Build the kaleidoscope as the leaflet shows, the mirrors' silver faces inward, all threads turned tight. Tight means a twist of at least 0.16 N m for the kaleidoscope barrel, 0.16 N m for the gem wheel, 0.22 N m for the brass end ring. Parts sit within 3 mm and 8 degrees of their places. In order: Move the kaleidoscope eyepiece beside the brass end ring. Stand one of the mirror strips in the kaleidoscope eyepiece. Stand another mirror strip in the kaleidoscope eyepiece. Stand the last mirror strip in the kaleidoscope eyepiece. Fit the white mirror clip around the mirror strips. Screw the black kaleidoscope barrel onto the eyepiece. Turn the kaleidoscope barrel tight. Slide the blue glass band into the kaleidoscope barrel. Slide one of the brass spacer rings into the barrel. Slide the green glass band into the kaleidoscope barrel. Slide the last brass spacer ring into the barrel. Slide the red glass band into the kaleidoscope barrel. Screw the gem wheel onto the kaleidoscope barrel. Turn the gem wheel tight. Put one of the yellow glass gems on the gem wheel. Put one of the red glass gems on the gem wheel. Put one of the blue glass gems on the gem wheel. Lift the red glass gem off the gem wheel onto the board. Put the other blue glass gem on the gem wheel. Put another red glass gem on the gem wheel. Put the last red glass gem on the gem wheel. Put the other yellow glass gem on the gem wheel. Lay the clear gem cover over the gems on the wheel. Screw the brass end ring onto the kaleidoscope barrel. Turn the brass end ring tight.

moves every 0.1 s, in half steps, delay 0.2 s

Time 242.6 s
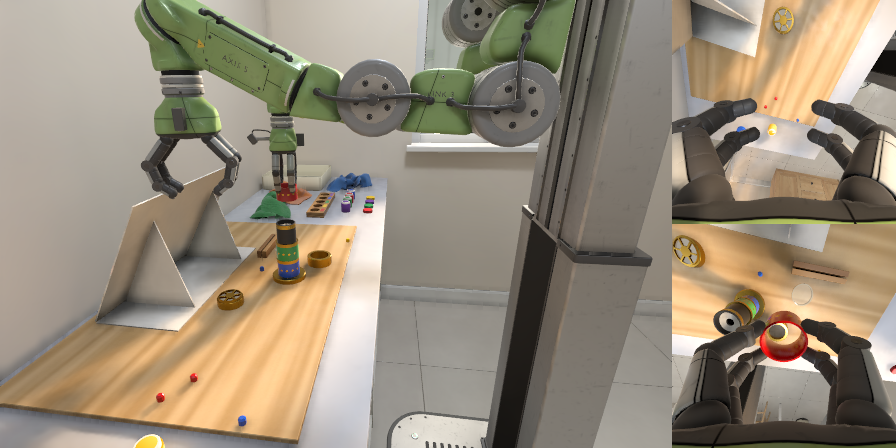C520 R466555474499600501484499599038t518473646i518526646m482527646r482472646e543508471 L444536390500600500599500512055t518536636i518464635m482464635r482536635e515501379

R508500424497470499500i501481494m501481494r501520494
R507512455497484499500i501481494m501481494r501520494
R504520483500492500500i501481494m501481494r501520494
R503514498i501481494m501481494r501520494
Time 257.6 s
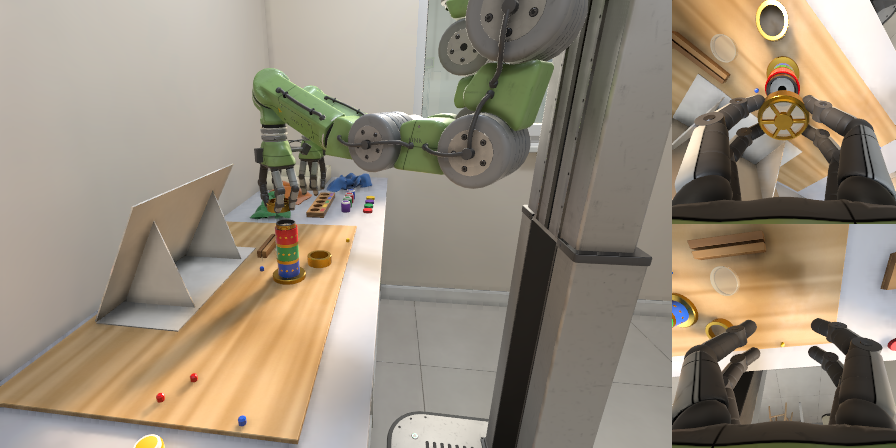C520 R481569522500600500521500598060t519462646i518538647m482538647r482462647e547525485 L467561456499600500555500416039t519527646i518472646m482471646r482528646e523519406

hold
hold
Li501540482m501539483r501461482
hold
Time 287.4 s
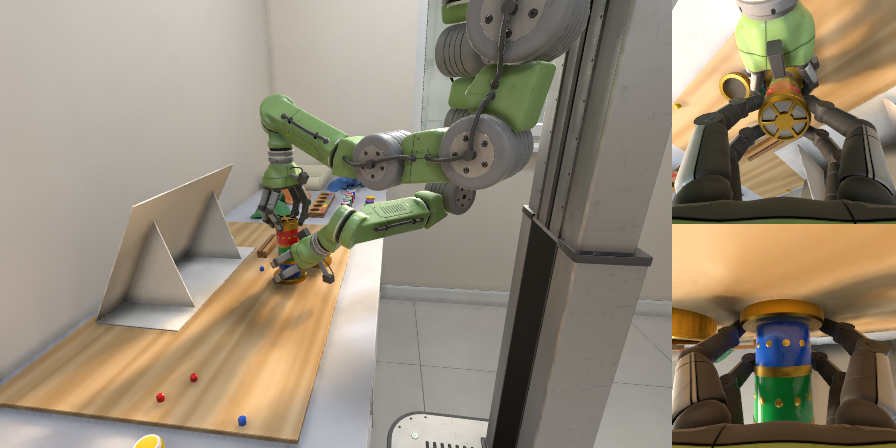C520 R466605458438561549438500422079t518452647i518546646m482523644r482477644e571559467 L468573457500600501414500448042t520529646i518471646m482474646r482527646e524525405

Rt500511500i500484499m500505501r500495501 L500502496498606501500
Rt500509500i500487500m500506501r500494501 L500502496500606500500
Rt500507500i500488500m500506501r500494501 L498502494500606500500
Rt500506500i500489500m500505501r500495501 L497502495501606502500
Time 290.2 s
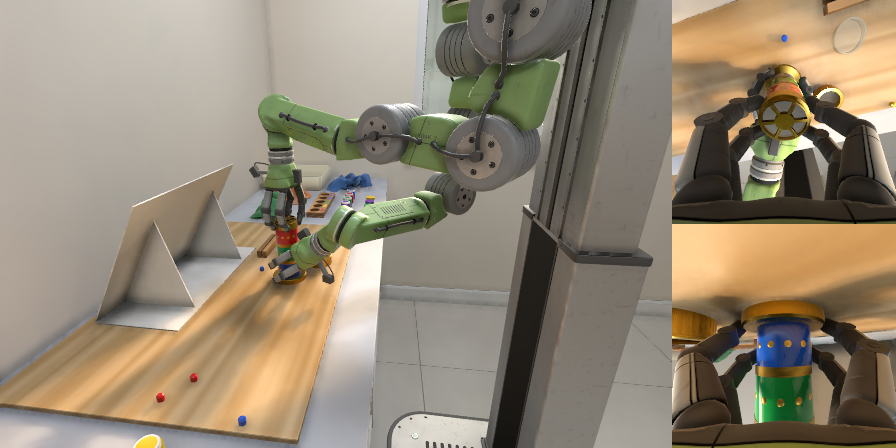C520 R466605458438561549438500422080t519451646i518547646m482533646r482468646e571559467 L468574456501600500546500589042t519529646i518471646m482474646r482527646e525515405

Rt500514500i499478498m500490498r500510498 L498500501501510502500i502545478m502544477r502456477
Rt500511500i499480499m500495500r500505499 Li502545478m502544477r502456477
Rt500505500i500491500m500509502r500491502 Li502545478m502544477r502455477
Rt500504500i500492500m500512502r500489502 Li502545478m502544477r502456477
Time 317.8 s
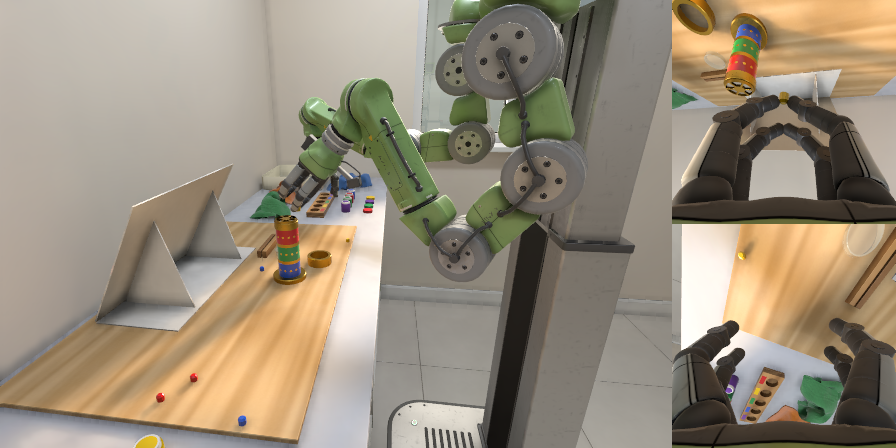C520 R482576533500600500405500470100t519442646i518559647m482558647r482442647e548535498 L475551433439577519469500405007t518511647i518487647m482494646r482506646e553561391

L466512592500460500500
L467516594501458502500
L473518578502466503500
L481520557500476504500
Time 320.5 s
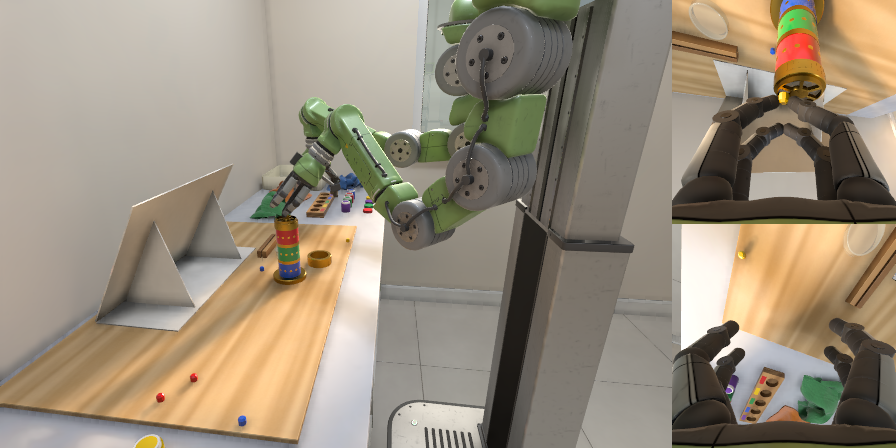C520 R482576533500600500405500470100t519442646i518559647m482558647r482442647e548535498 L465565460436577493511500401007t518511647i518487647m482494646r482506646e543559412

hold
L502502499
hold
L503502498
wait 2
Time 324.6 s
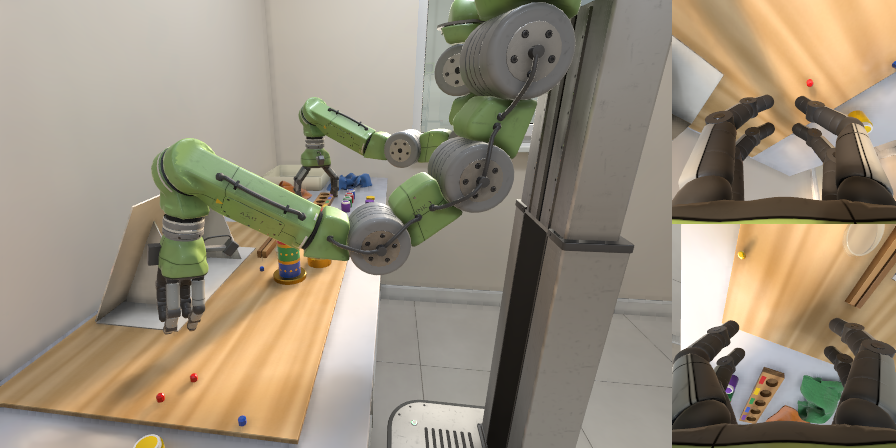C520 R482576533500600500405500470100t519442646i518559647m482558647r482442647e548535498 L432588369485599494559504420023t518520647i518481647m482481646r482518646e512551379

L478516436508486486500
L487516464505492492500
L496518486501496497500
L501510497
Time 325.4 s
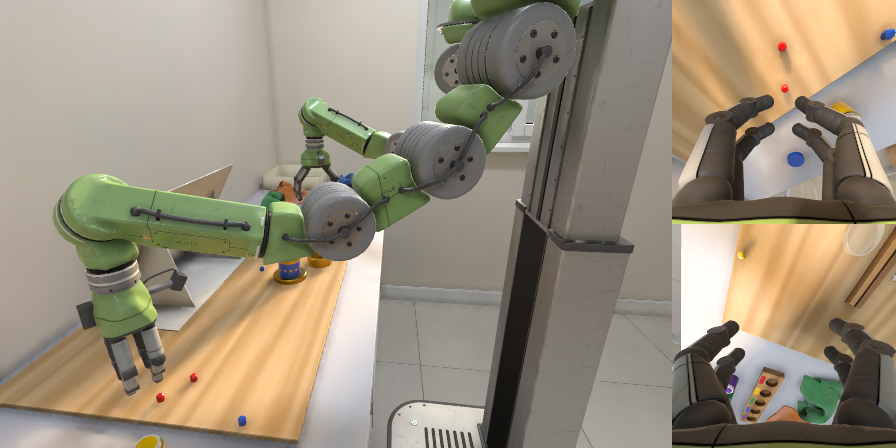C520 R482576533500600500405500470100t519442646i518559647m482558647r482442647e548535498 L427595353501600500569499427023t518520647i518481647m482481646r482518646e501542370

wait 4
L504498502
hold
hold
hold
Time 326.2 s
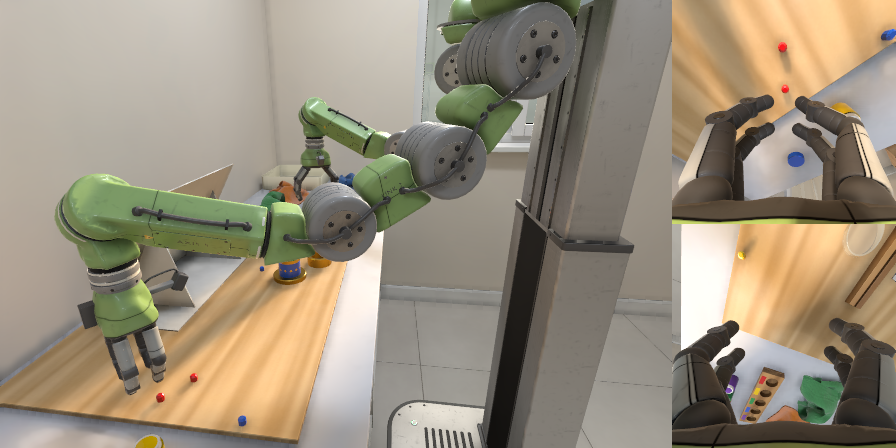C520 R482576533500600500405500470100t519442646i518559647m482558647r482442647e548535498 L427595353500600499569499427023t518520647i518481647m482481646r482518646e502542370

L503516501
L504536500
L503542498
L503540498501500502500t501497500i500504500m500502501r500498501
L503534498t501495500i500506500m500504501r500496501
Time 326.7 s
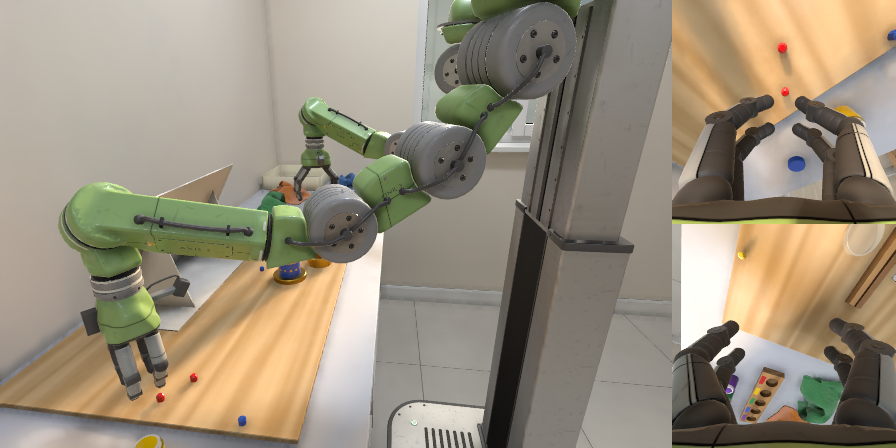C520 R482576533500600500405500470100t519442646i518559647m482558647r482442647e548535498 L427600353501600500569499427023t518520647i518481647m482481646r482518646e502544370

L503524501t500495500i500506500m500505500r500495500
L503510501t500495500i500506500m500506500r500494500
Lt500495500i500506500m500506500r500494500
L503500501t500495500i500506500m500506500r500494500
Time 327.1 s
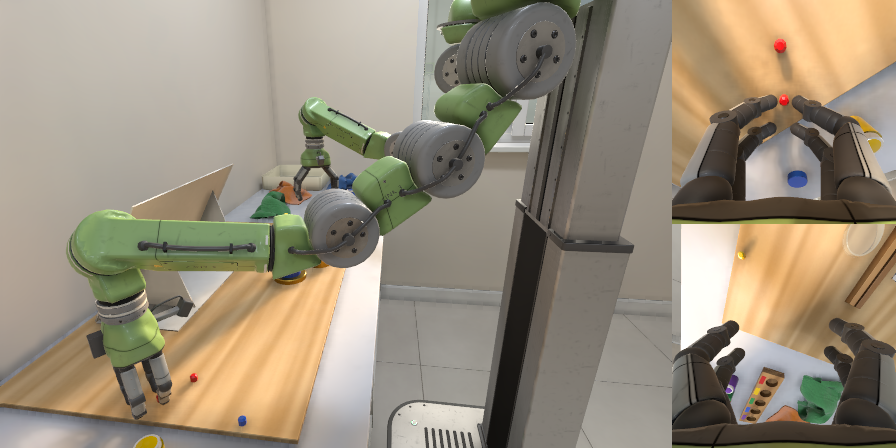C520 R482576533500600500405500470100t519442646i518559647m482558647r482442647e548535498 L427607353500600500569500427012t518514647i518486647m482485647r482515647e503545370

Lt500500499i500501499m500506499r500494499
Lt500500499m500506499r500494499
Lt500495498i500508497m500504498r500496498
Lt500491497i500512495m500507496r500493496
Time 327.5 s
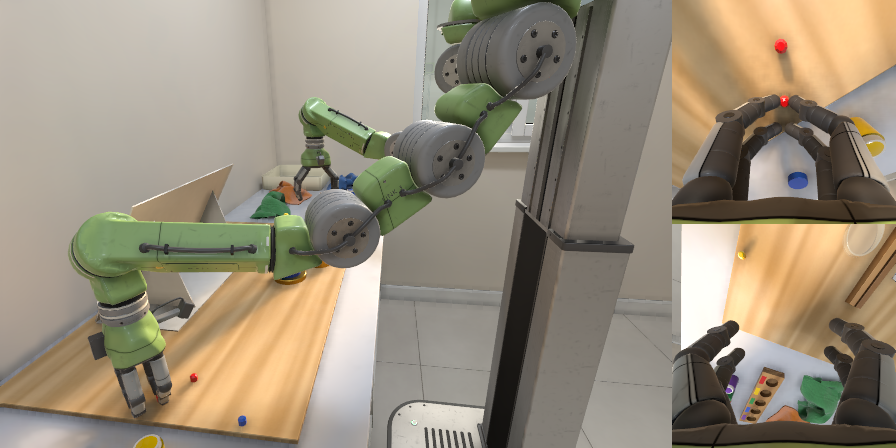C520 R482576533500600500405500470100t519442646i518559647m482558647r482442647e548535498 L427607353500600500569500427009t518513647i518488648m482492647r482507647e503545370

L502496499i500512496
L503490501r500494497
L503480501
L503476501
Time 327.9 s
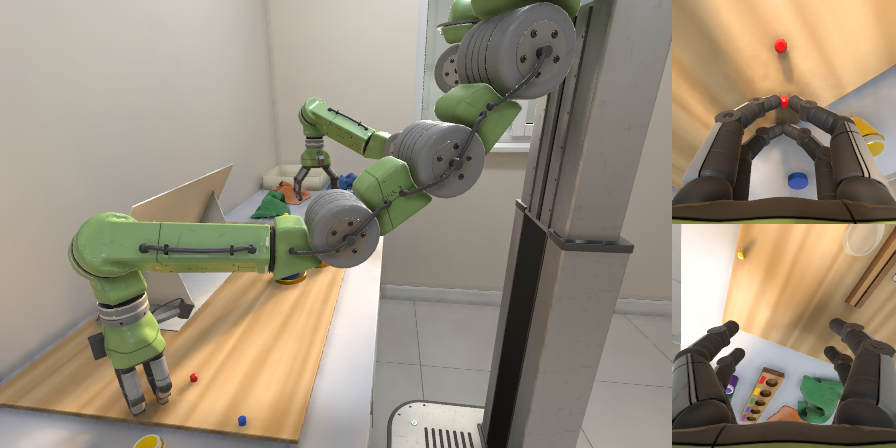C520 R482576533500600500405500470100t519442646i518559647m482558647r482442647e548535498 L427607353500600500569500427006t519512647i518489647m482494645r482506645e503545370

L502478499
L503488501
hold
hold
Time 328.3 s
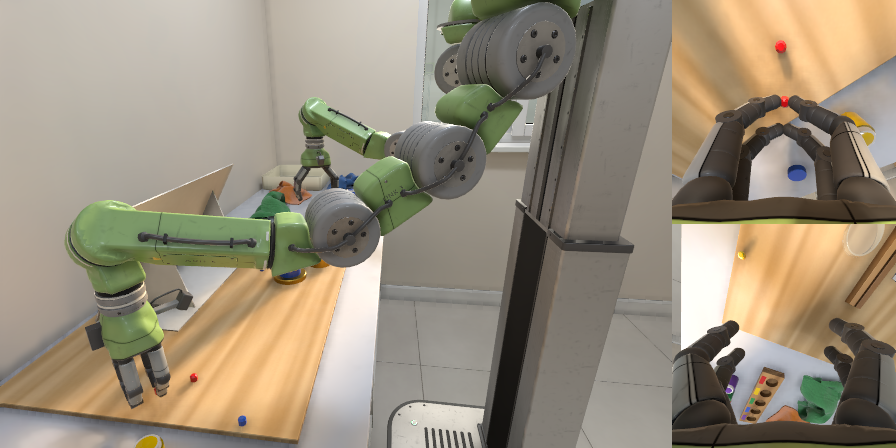C520 R482576533500600500405500470100t519442646i518559647m482558647r482442647e548535498 L427603353500600500569500427006t519512647i518489647m482494645r482506645e503544370

L502498499
hold
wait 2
L506492513500506500500
L511484529500512500500
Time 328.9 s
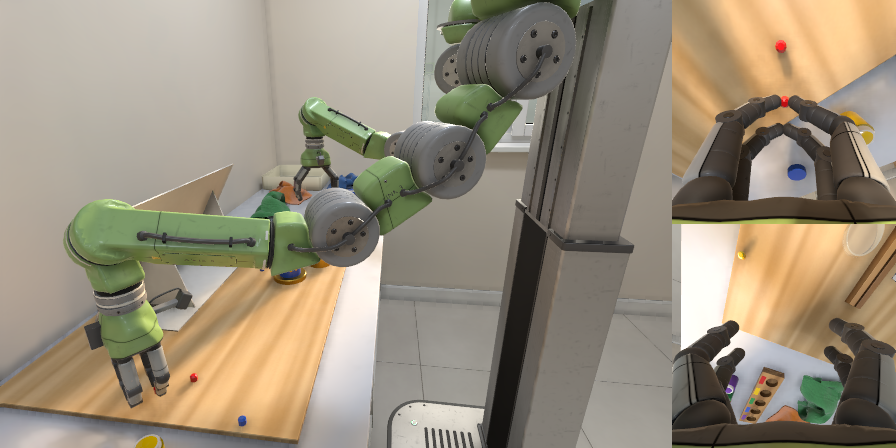C520 R482576533500600500405500470100t519442646i518559647m482558647r482442647e548535498 L427603353500600500569500427006t519512647i518489647m482494645r482506645e503544370

L519476549500520500500
L527468573500528500500
L532460593500538500500
L536452607500548500500
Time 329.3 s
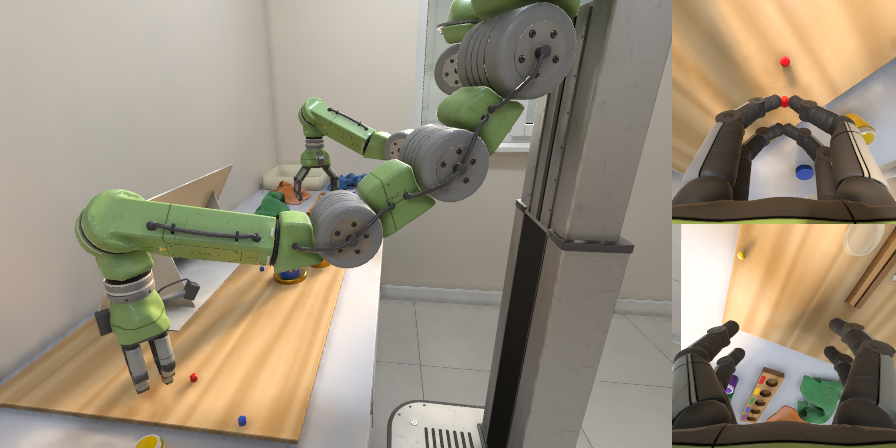C520 R482576533500600500405500470100t519442646i518559647m482558647r482442647e548535498 L430599361500600500560500420006t519512647i518489647m482494645r482506645e507548375

L538448613501552497500
L539448615501554497500
L539446615502556499500
L539446615502558499500
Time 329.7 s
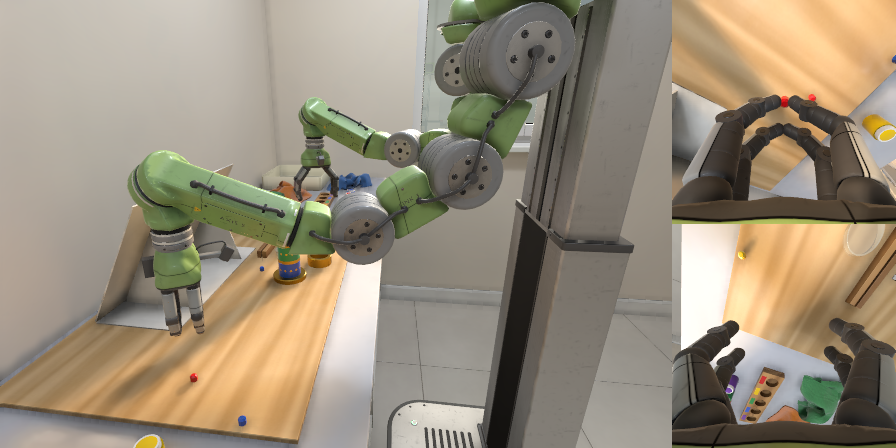C520 R482576533500600500405500470100t519442646i518559647m482558647r482442647e548535498 L437589384500600500528500404006t519512647i518489647m482494645r482506645e513548385

L540446612501558497500
L540446612501558497500
L539446615502558499500
L539448615500558500500
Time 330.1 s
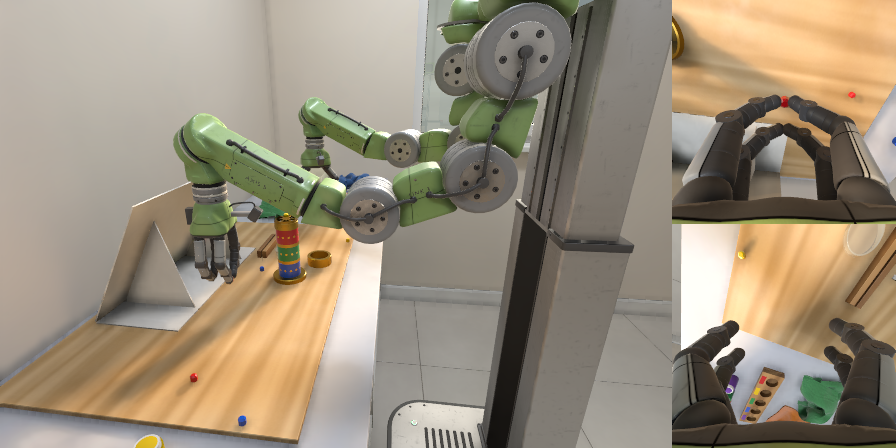C520 R482576533500600500405500470100t519442646i518559647m482558647r482442647e548535498 L446577409500600500485500401006t519512647i518489647m482494645r482506645e517541395

L540450612500556500500
L540450612502554499500
L538456609502550499500
L535462601502544499500
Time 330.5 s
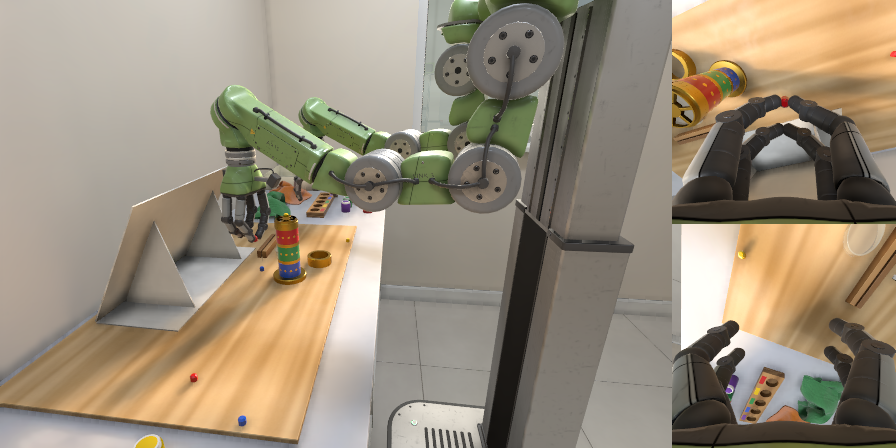C520 R482576533500600500405500470100t519442646i518559647m482558647r482442647e548535498 L454566434499600499445499416006t519512647i518489647m482494645r482506645e520531405

L530474582502536499500
L523486563502526499500
L514504534502514499500
L506516510500506500500
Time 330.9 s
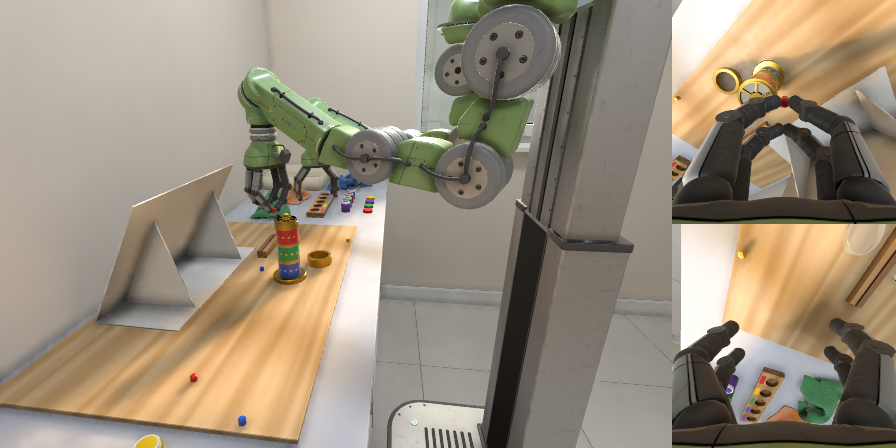C520 R482576533500600500405500470100t519442646i518559647m482558647r482442647e548535498 L461560455500600499422500437006t519512647i518489647m482494645r482506645e520524415

L502512499
L501502497503500501500
hold
hold
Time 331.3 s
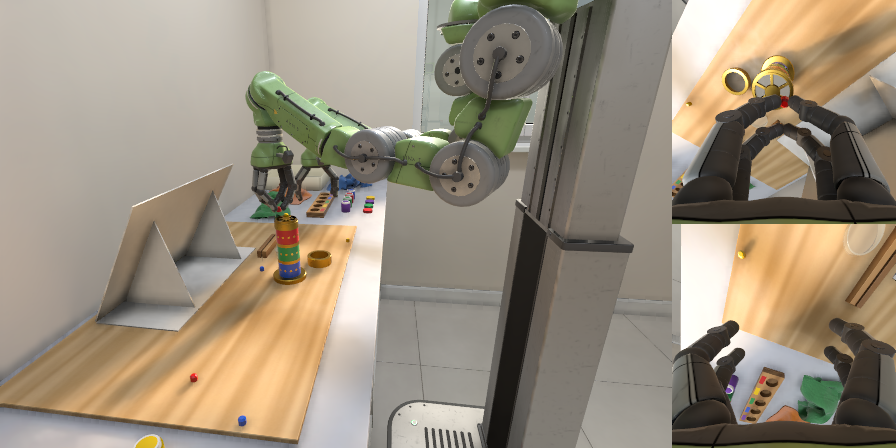C520 R482576533500600500405500470100t519442646i518559647m482558647r482442647e548535498 L462562458500600499419500441006t519512647i518489647m482494645r482506645e520526415

L503498498
hold
hold
hold
hold
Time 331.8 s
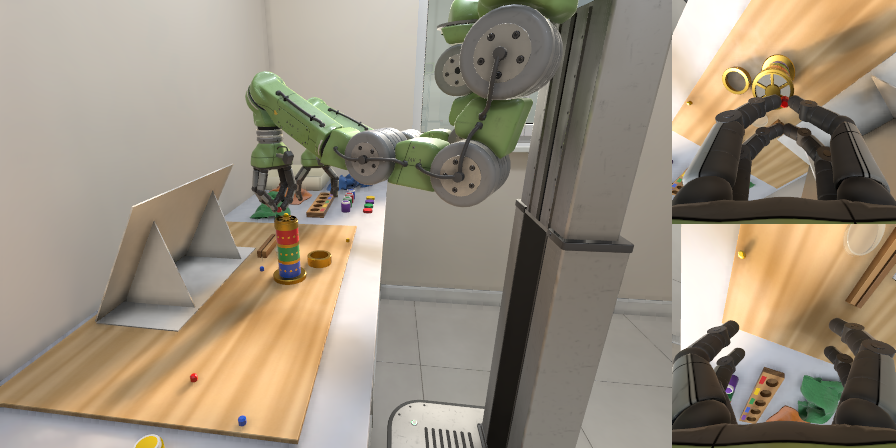C520 R482576533500600500405500470100t519442646i518559647m482558647r482442647e548535498 L462562458500600500419500441006t519512647i518489647m482494645r482506645e520527415

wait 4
L501500494
hold
hold
hold
L501508494
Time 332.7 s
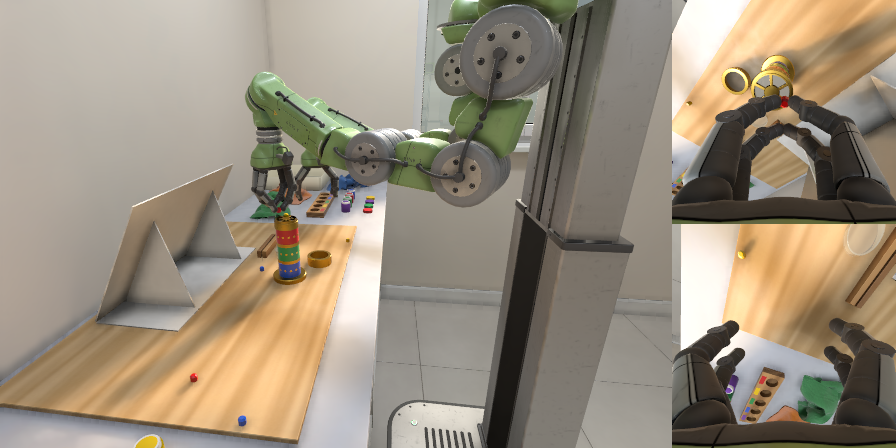C520 R482576533500600500405500470100t519442646i518559647m482558647r482442647e548535498 L462562458500600500419500441006t519512647i518489647m482494645r482506645e520527415

L501516494500498500500
L501518494500496500500
L501516494e501508497
L502514496e502504499
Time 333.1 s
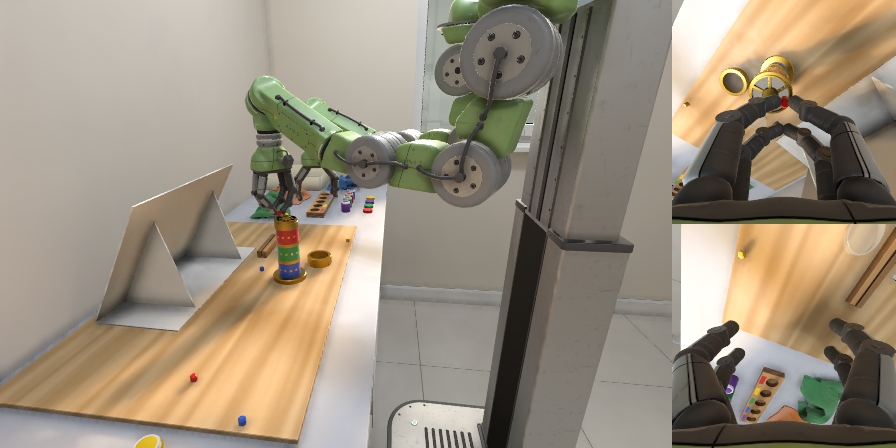C520 R482576533500600500405500470100t519442646i518559647m482558647r482442647e548535498 L462565457500600500420500440006t519512647i518489647m482494645r482506645e521529415

L503510498e500504500
L503504498e500502500
Le498500501
hold
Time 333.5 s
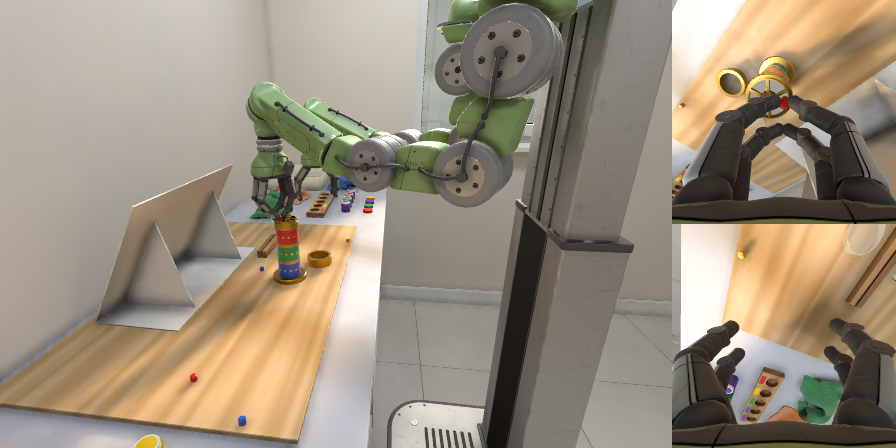C520 R482576533500600500405500470100t519442646i518559647m482558647r482442647e548535498 L462567457500600500421500439006t519511647i518489647m482494645r482506645e521530414

hold
hold
Lt500496499i500506498m500503499r500497499
Lt500501500i500501500m500501500r500499500
Re498502501 L501498497i500499500m500499500r500501500e502494499
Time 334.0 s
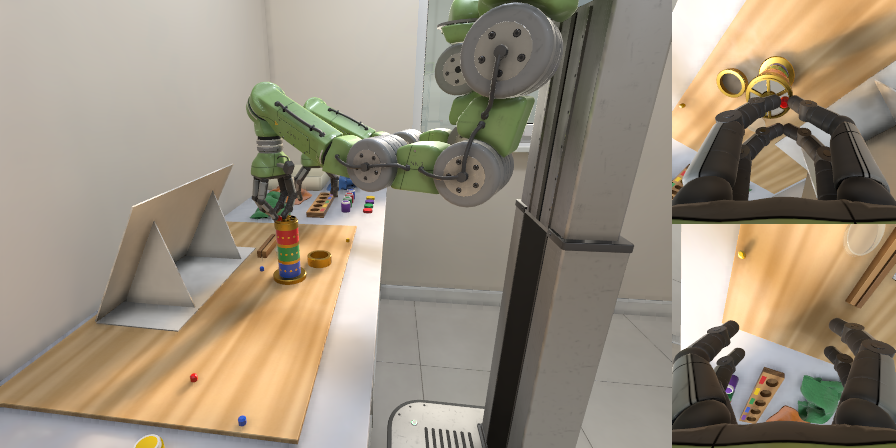C520 R482576533500600500405500470100t519442646i518559647m482558647r482442647e548535498 L462567457500600500421500439007t518511647i518489647m482494645r482506645e521530414

Lt500502500i500498500m500498500r500502500
Lt500502500i500498500m500498500r500502500
L503498498t500503500i500497500m500497500r500503500
L503484498t500503500i500494499m500494500r500507500
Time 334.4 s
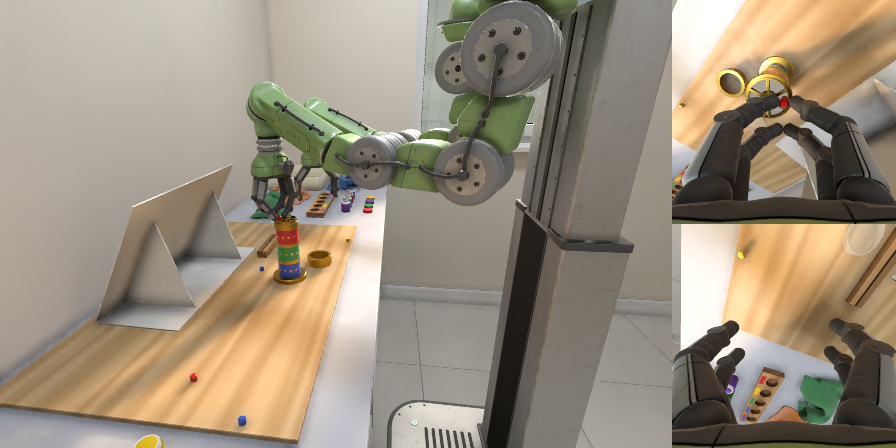C520 R482577533500600500405500470100t519442646i518559647m482558647r482442647e548536498 L462567457500600500420500439011t519514647i518487648m482491646r482508646e521529414

L504472500t500500499i500498499r500505501
L512470511500502500500t500503500i500496500m500492501r500508501
L523474526500504500500i500498500
L537472548500508500500
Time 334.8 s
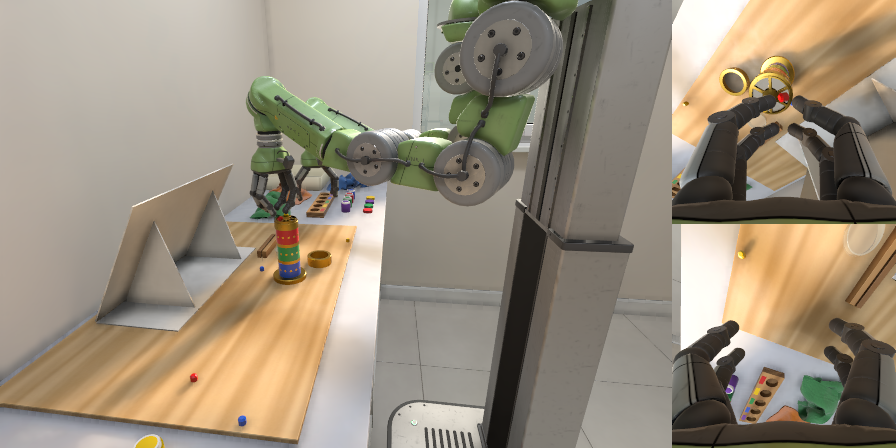C520 R482576533500600500405500470100t519442646i518559647m482558647r482442647e548536498 L463563458500600500420500440017t518516646i518483647m482485646r482514646e522526415

L547472567500514500500r500502500
L547482582500520500500
L539498584500524500500
L520520570501526502500
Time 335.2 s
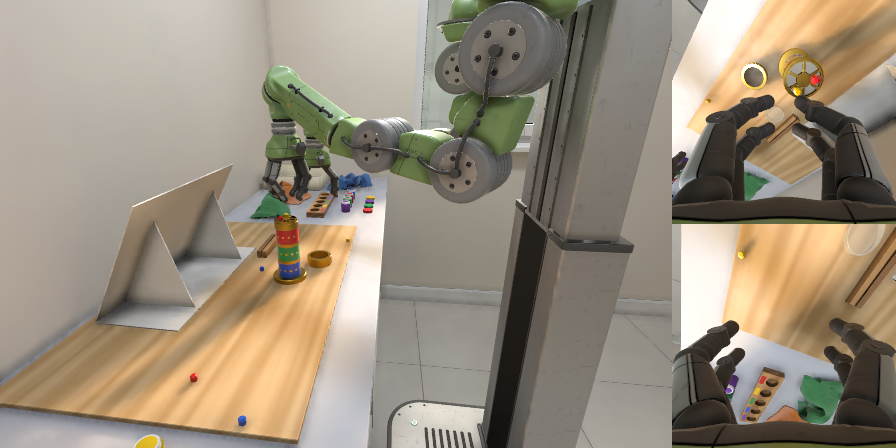C520 R482576533500600500405500470100t519442646i518559647m482558647r482442647e548536498 L472558472500600499414500448021t518519647i518481647m482482647r482518647e524521422

L500540552503526501500
L475562528503528501500
L454576505503532501500
L438586480503532501500
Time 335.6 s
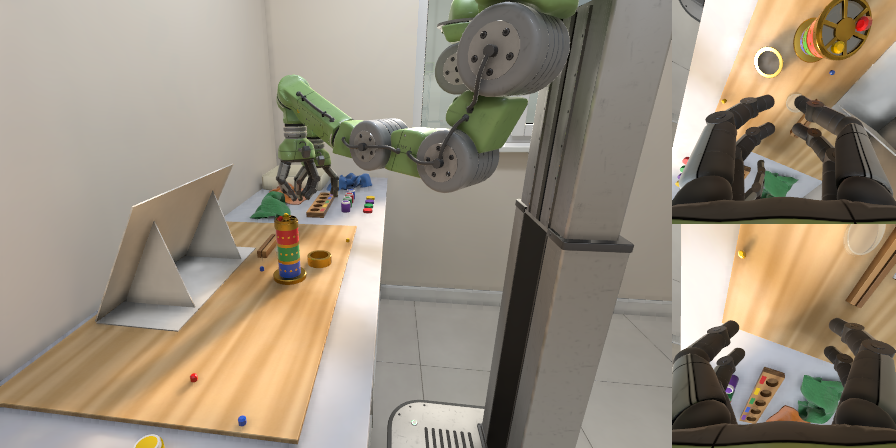C520 R482576533500600500405500470100t519442646i518559647m482558647r482442647e548536498 L472566485500600499406500466021t518519647i518481647m482481647r482519647e522525430

L428586460501528502500
L427576447501524502500
L431564442502520503500
L444548448502512503500
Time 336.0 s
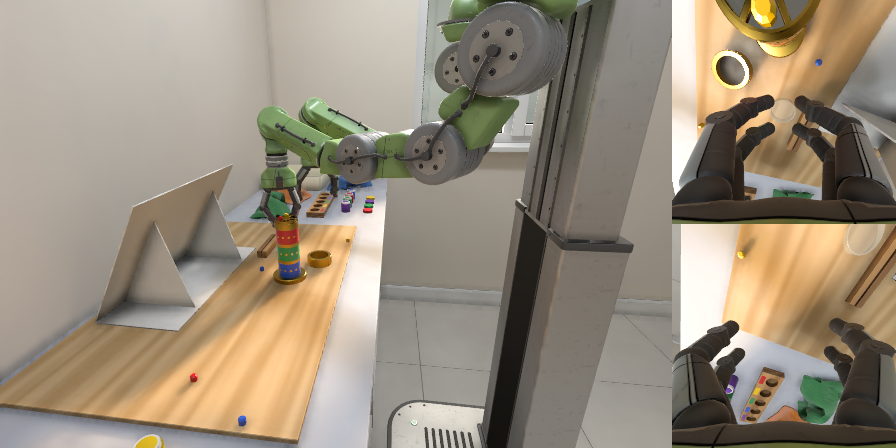C520 R482576533500600500405500470100t519442646i518559647m482558647r482442647e548536498 L457584479501600499401501487021t518519647i518481647m482481647r482519647e514530428

L459536457501508502500
L477526472
L493522485
L500514496
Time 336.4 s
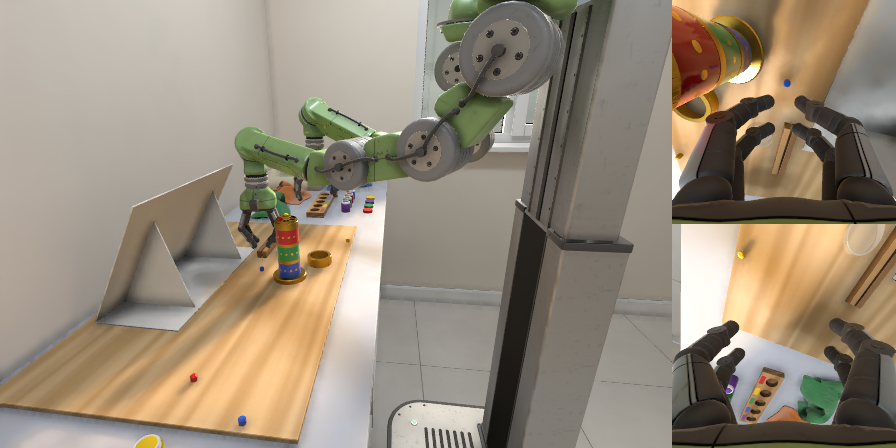C520 R482576533500600500405500470100t519442646i518559647m482558647r482442647e548536498 L448593470500600499400500495021t518519647i518481647m482481647r482519647e510532424

hold
hold
L502498496
hold
hold
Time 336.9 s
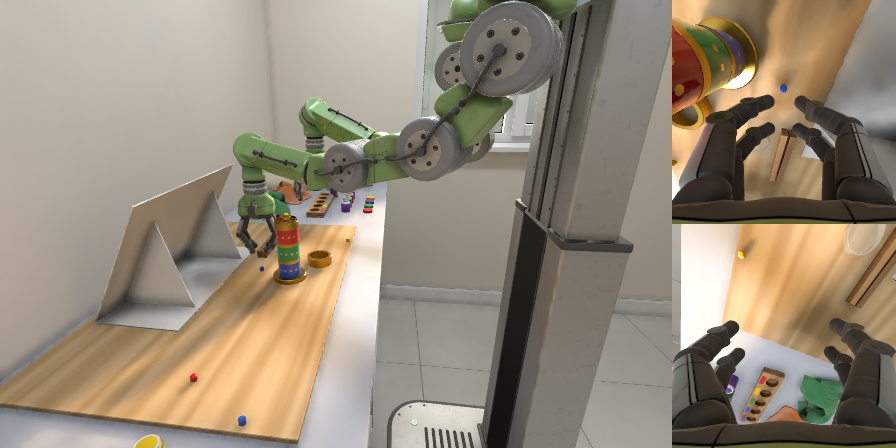C520 R482576533500600500405500470100t519442646i518559647m482558647r482442647e548536498 L447595470500600499400500495021t518519647i518481647m482481647r482519647e510533424

hold
L503518498
L503536498502500499500
L503542498
L501538497t500497500i500504500m500503500r500497500
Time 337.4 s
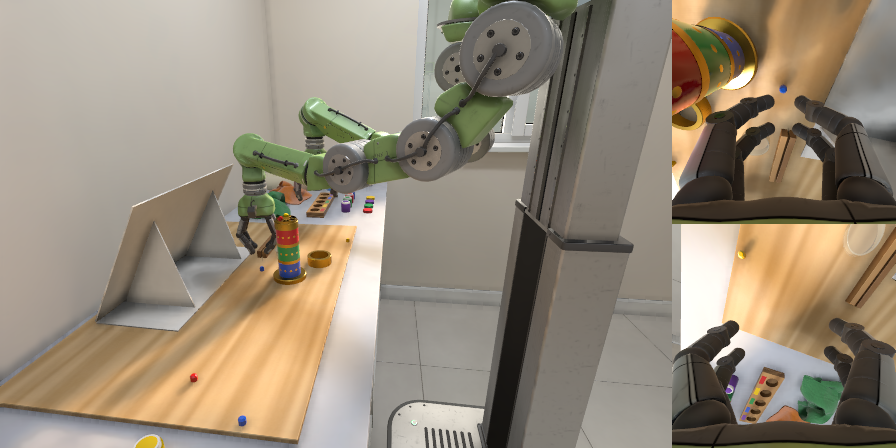C520 R482576533500600500405500470100t519442646i518559647m482558647r482442647e548536498 L448598470500600499400500495021t518519647i518481647m482481647r482519647e510534424

L502534496t500494500i500506500m500505500r500495500
L503526498i500506500m500505500r500495500
L503512498t500494500i500506500m500505500r500495500
Lt500495500i500506500m500505500r500495500
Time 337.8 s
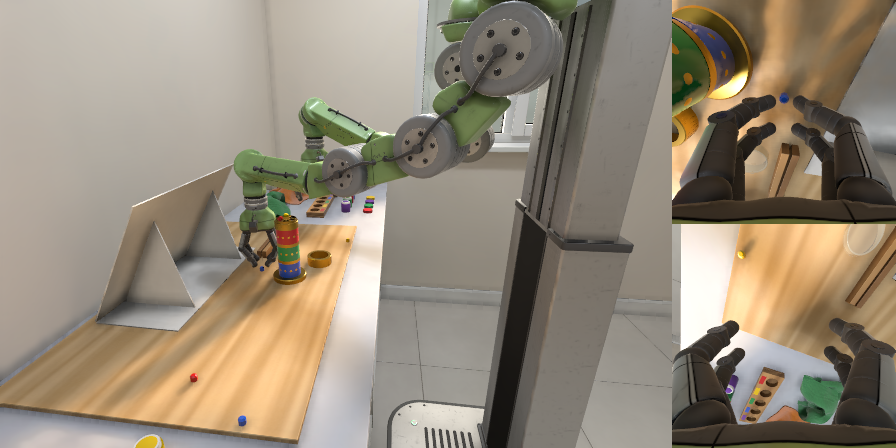C520 R482576533500600500405500470100t519442646i518559647m482558647r482442647e548536498 L448606470500600500400500494013t518515647i518485647m482485647r482515647e509535424

Lt500499500i500501500m500505500r500495500
Lt500500499i500501499m500505500r500494500
Lm500506500r500494500
L502500499t500497499i500504498m500502499r500498499
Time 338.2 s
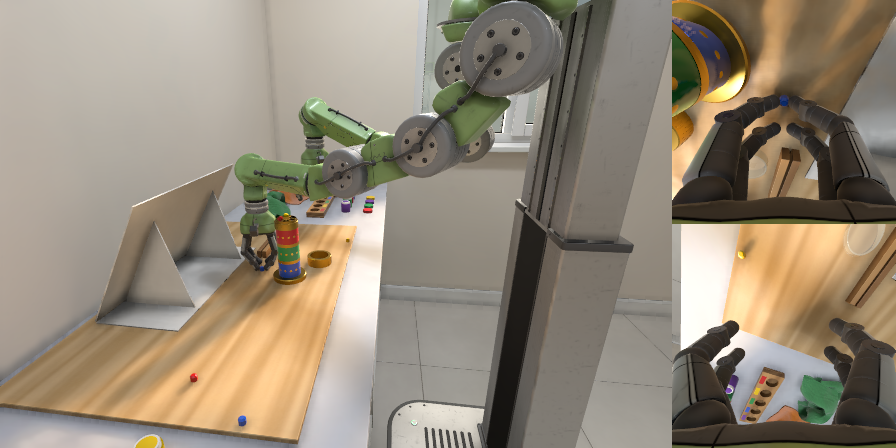C520 R482576533500600500405500470100t519442646i518559647m482558647r482442647e548536498 L448607470500600500400500495009t519512647i518487648m482490647r482510647e509535424

Lt500493498i500509497m500505497r500495497
L503496498t500492497i500511496m500507496r500493496
L502490496
L501482497
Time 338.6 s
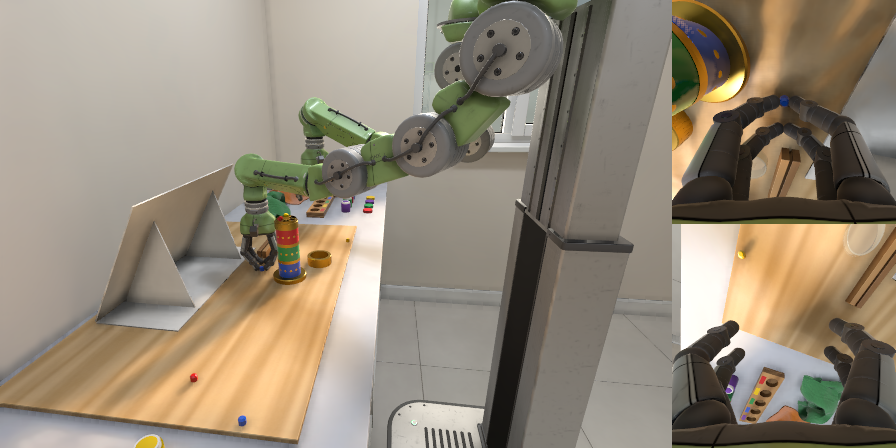C520 R482576533500600500405500470100t519442646i518559647m482558647r482442647e548536498 L448608470500600500400500494007t519511647i518488647m482493646r482506646e509535424

L501476497
L503478498
L502486499
hold
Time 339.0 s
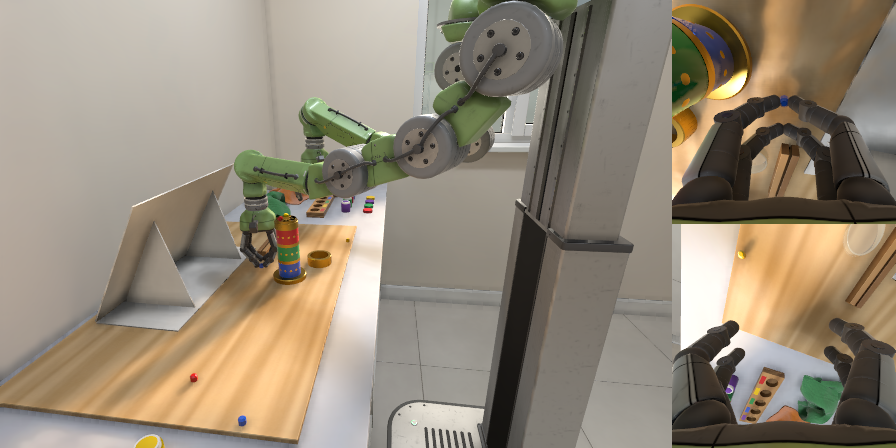C520 R482576533500600500405500470100t519442646i518559647m482558647r482442647e548536498 L448604470500600500400500494007t519511647i518488647m482494646r482506646e510535424

hold
hold
L502498496
hold
hold
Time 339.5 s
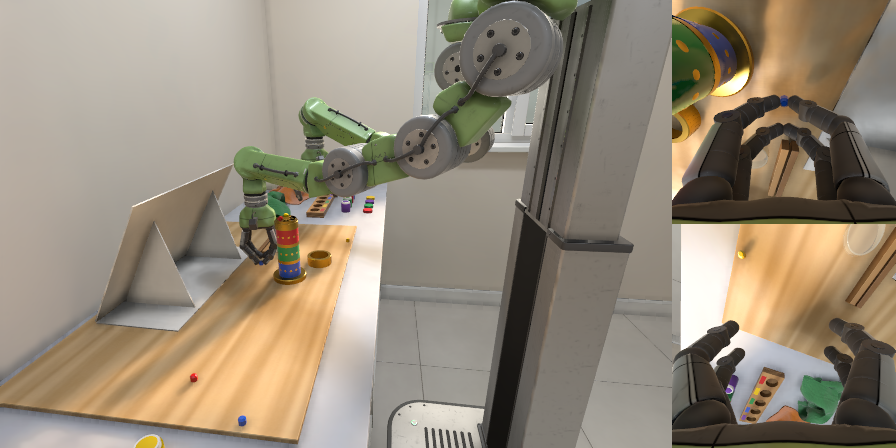C520 R482576533500600500405500470100t519442646i518559647m482558647r482442647e548536498 L448603470500600500400500494007t519511647i518488647m482494646r482506646e510535424

hold
L506484506
L511468514500502500500
L519448523500506500500
L529432531500510500500
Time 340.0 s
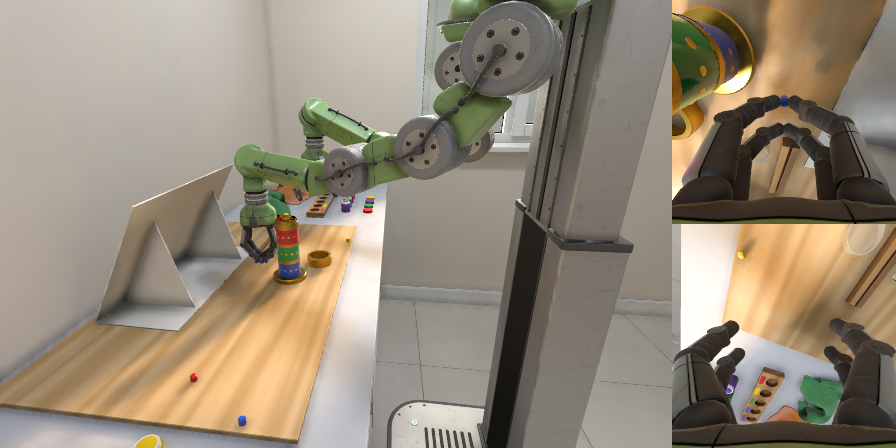C520 R482576533500600500405500470100t519442646i518559647m482558647r482442647e548536498 L449600472500600500400500495007t519511647i518488647m482494646r482506646e510534425

L538414538500516500500
L547402537500522500500
L552396526500526500500
L554396511500528500500
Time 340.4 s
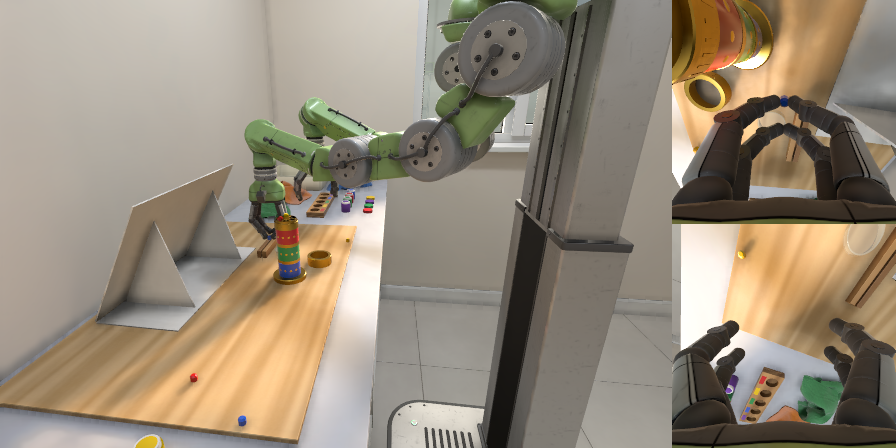C520 R482576533500600500405500470100t519442646i518559647m482558647r482442647e548536498 L456582480500600500400500507007t519511647i518488647m482494646r482506646e514529428

L550410485499528498500
L540428463499526498500
L524450440499522498500
L508470426499520498500
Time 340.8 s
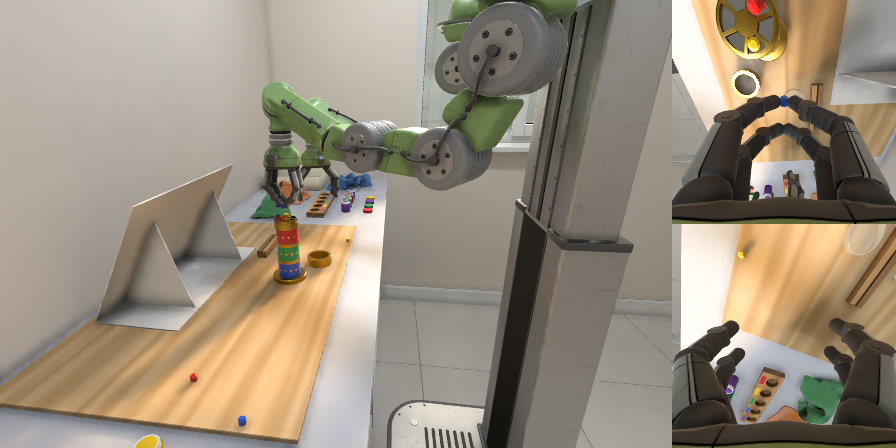C520 R482576533500600500405500470100t519442646i518559647m482558647r482442647e548535498 L466563478499600501404499527007t519511647i518488647m482494646r482506646e520523426

L498488428499514498500
L492500439499510498500
L493512462
L497518483
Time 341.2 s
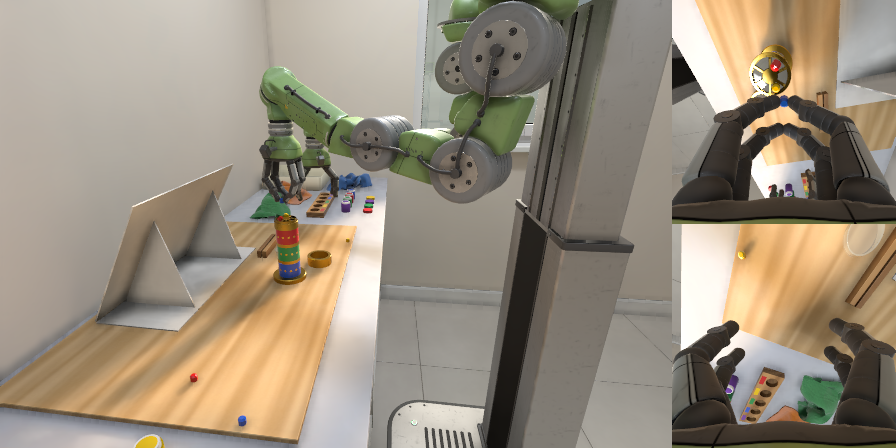C520 R482576533500600500405500470100t519442646i518559647m482558647r482442647e548535498 L466559464499600501407499537007t519511647i518488647m482494646r482506646e523521417

L500514496497500499500
hold
hold
L502498496
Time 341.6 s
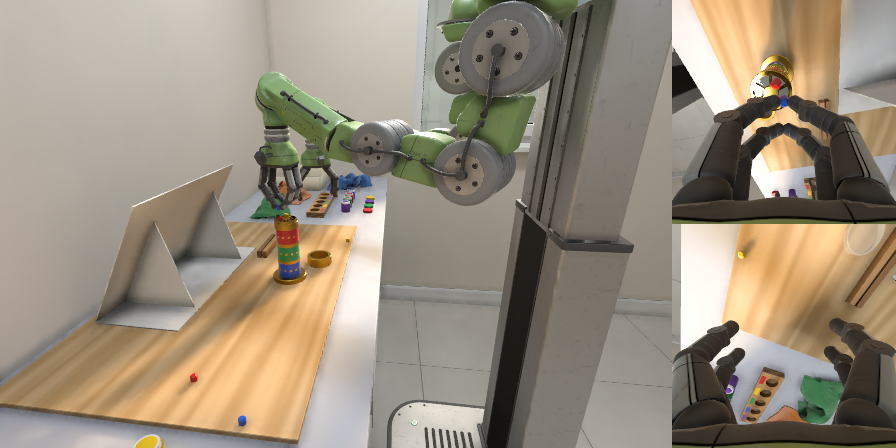C520 R482576533500600500405500470100t519442646i518559647m482558647r482442647e548536498 L466562462500600500408500538007t519511647i518488647m482494646r482506646e523523416

hold
hold
hold
hold
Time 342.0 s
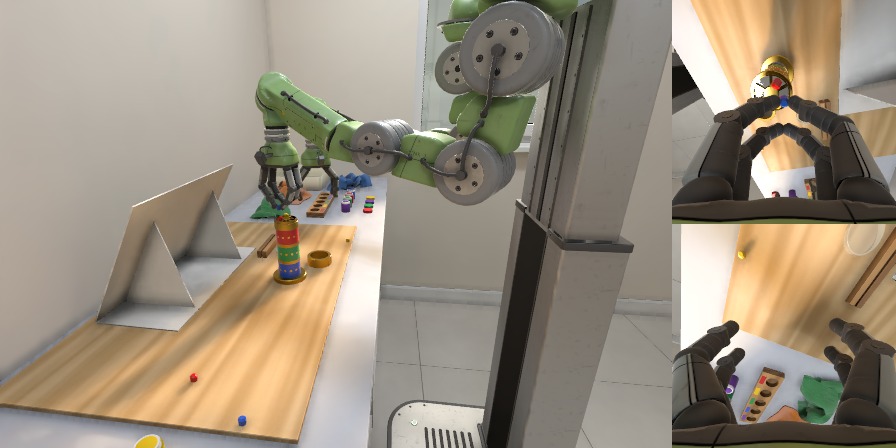C520 R482576533500600500405500470100t519442646i518559647m482558647r482442647e548536498 L466562462500600500407500538007t519511647i518488647m482494646r482506646e523523416

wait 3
Re498502501 L503508498e502490496
L503516498500502500500
L502518499
L502518499
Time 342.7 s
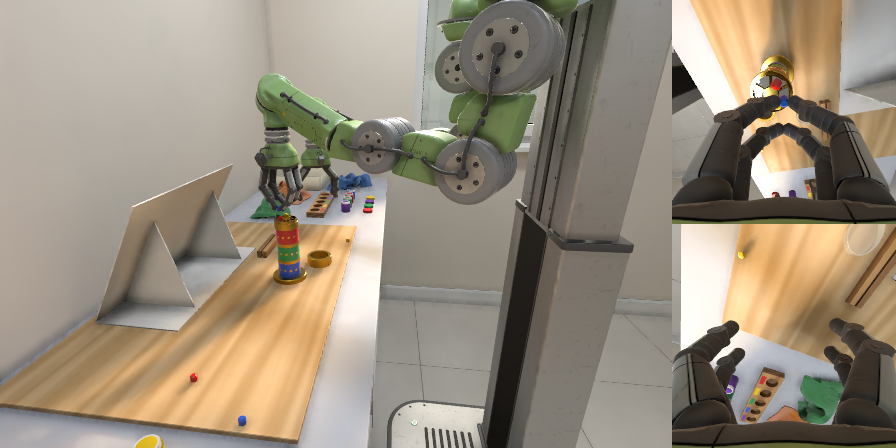C520 R482576533500600500405500470100t519442646i518559647m482558647r482442647e548536498 L466564462500600500408500539007t519511647i518488647m482494646r482506646e524522416

L502512499
L503510498
L502506496
hold
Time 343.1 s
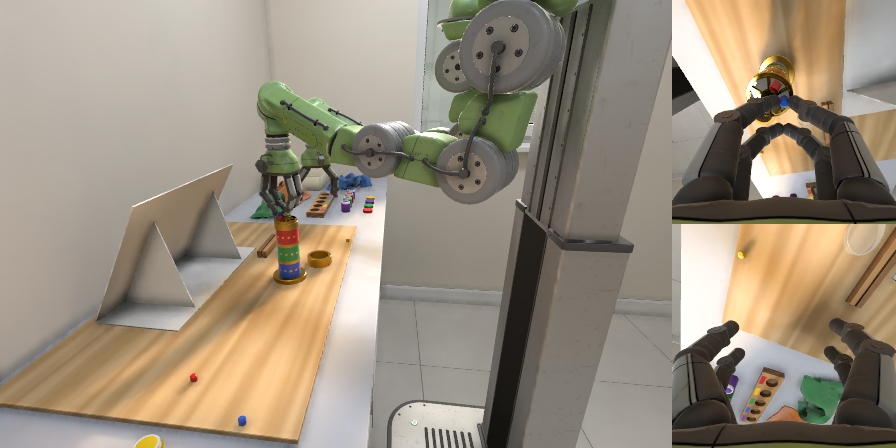C520 R482576533500600500405500470100t519442646i518559647m482558647r482442647e548536498 L466567463500600500408500539007t519511647i518488647m482494646r482506646e524524416

hold
L501500497
hold
hold
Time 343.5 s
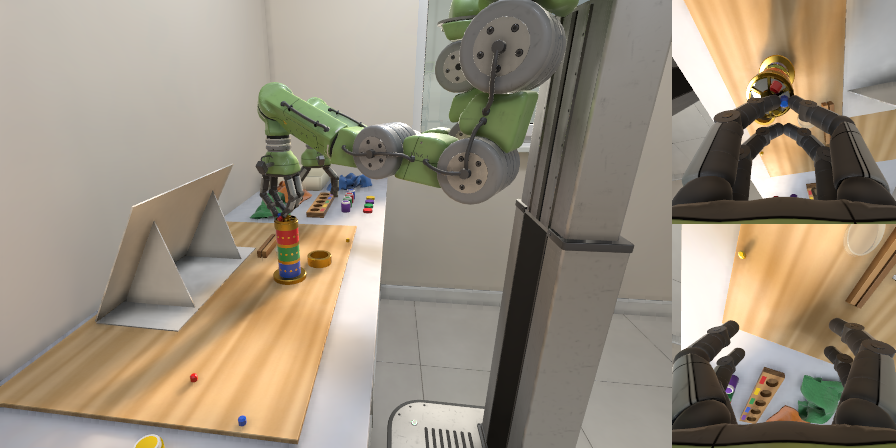C520 R482576533500600500405500470100t519442646i518559647m482558647r482442647e548536498 L466567463500600500408500539007t519511647i518488647m482494646r482506646e524524416

hold
hold
hold
hold
